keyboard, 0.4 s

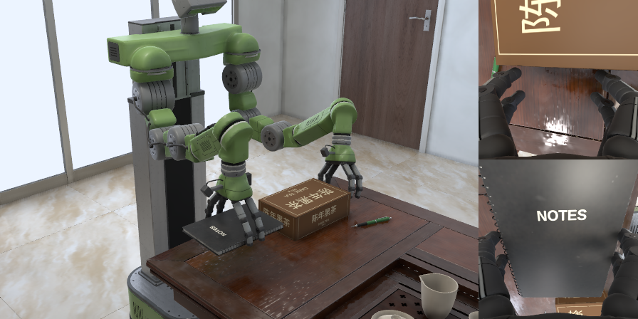R -15 660 1198, 0 100 0, -63 0 78, 126, tips 18 -83 141, 18 83 141, -18 83 141, -18 -84 140. L 312 727 1545, -6 92 -38, -64 26 73, 100, tips 18 58 146, 18 -58 147, -18 -58 147, -18 58 147. Camera 769, 0 37 93, 100 0 0

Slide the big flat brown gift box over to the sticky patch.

R> d1 w1 L> a31 s16 q1
